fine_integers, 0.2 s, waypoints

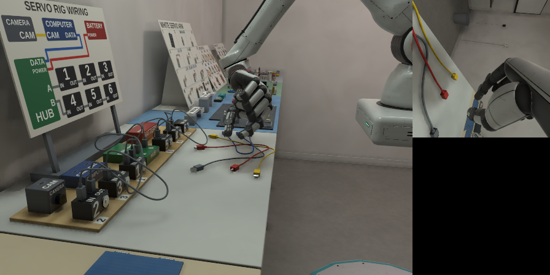R 536 267 106, 33 78 -53, -91 42 6, 3, tips 30 45 177, 29 88 178, 8 53 98, -14 52 85, -30 52 79. Base. Camera 407 1161 344, 22 -94 -28, -97 -23 1
53604,26686,10591,-11673,18884,7120,349,2981,4540,17710,2941,8785,17837,792,5254,9773,-1392,5222,8509,-2997,5220,7943,0,0,0

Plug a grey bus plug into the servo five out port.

54015,25376,10773,-9695,19514,7120,363,2972,4566,17705,2938,8778,17838,793,5256,9771,-1399,5148,8575,-2911,5227,7943,21,-6,0
